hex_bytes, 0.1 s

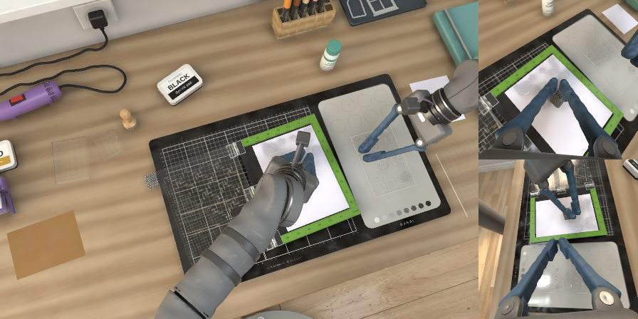R 294 906 303, -59 76 -26, -40 0 91, 4. L 168 970 310, 33 77 55, 86 0 -51, 4. Camera 1768, 3 95 30, 100 -3 0

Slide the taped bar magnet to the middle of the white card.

7FF8007FF800800800F1A7EC80480E800800800F18
